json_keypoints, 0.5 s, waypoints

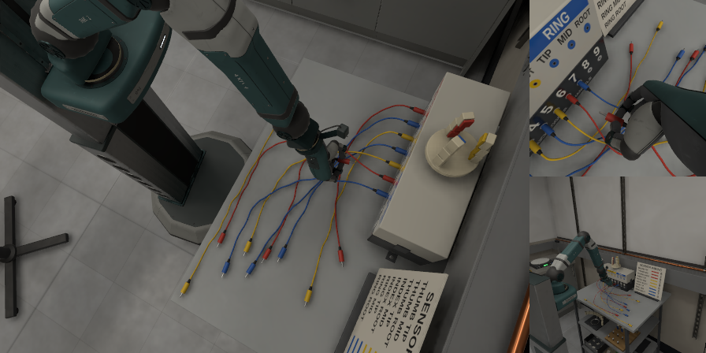R 615 16 103, 44 58 -69, 7 -78 -62, 0, tips 19 36 105, 19 57 107, 6 45 63. Base. Camera 642 -305 945, -22 25 -94, 94 33 -13
{"arm": {"points": [561.6, -53.5, 185.3, 613.8, 23.8, 109.2, 615.3, 7.9, 96.7], "thumb": [18.6, 35.9, 105.4], "index": [19.0, 57.4, 107.2], "middle": [6.2, 44.9, 62.9]}, "base": [0.0, 0.0, 0.000]}

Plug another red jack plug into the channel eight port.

{"arm": {"points": [613.8, -109.0, 130.6, 679.3, -41.3, 55.5, 676.2, -56.0, 42.3], "thumb": [21.1, 54.5, 94.4], "index": [22.6, 38.9, 95.3], "middle": [6.2, 44.6, 62.7]}}
